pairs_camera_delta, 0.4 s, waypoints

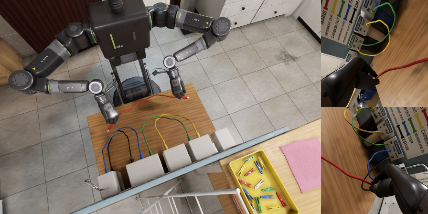R -265 83 942, -17 68 71, 73 57 -37, 0, tips 15 38 125, 17 54 126, 6 45 62, -10 43 56, -22 42 51. L 117 -63 1020, 39 48 79, -5 -84 54, 0, tips 14 -37 125, 16 -54 126, 7 -45 63, -10 -43 56, -22 -42 51. Base. Camera 1048, 2 -38 -93

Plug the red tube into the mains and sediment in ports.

R: position x=+57 y=-24 z=-43 rotation rx=-1.8 ry=+4.6 rz=-18.4 thumb thumb_x=+2 thumb_y=+20 thumb_z=-8 index index_x=+3 index_y=-23 index_z=-10 middle middle_x=+0 middle_y=-1 middle_z=+0 ring ring_x=+0 ring_y=+0 ring_z=+0 little little_x=+0 little_y=+0 little_z=+0 | L: position x=+35 y=+2 z=-56 rotation rx=-15.5 ry=+7.5 rz=+19.2 thumb thumb_x=+6 thumb_y=-43 thumb_z=-24 index index_x=+9 index_y=+42 index_z=-27 middle middle_x=+0 middle_y=+0 middle_z=+0 ring ring_x=+0 ring_y=+0 ring_z=+0 little little_x=+0 little_y=+0 little_z=+0 | base forward=+0 left=+0 turn_left=+0.0
